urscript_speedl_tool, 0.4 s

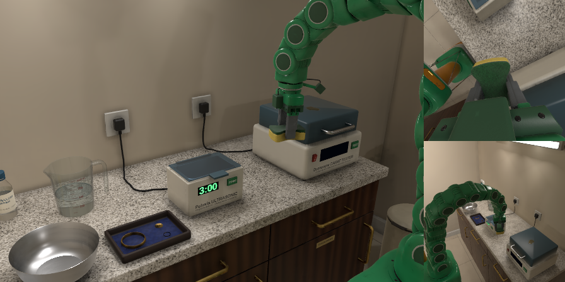R 222 423 1114, -1 100 0, -24 0 97, 46. Camera 628, 0 38 93, 100 0 0

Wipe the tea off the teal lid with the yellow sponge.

speedl(in_tool([-0.081, 0.090, -0.125, 0.00, 0.00, 0.53]), a=5)
rq_move(139)
